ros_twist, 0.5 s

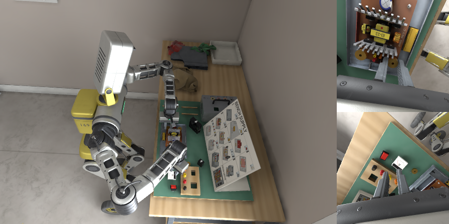R 382 -254 964, 0 0 -100, -76 65 0, 19. L 348 77 873, 0 0 -100, -100 -3 0, 22. Base. Camera 310 -742 1988, 2 64 -76, 100 3 5

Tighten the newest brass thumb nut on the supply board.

right_twist: {linear: {x: 0.000, y: 0.000, z: 0.000}, angular: {x: 0.00, y: 0.00, z: 0.00}}
right_gripper: {position: 0.019}
left_twist: {linear: {x: 0.000, y: -0.001, z: 0.000}, angular: {x: 0.00, y: 0.01, z: -0.06}}
left_gripper: {position: 0.037}
cmd_vel: {linear: {x: 0.000, y: 0.000}, angular: {z: 0.000}}
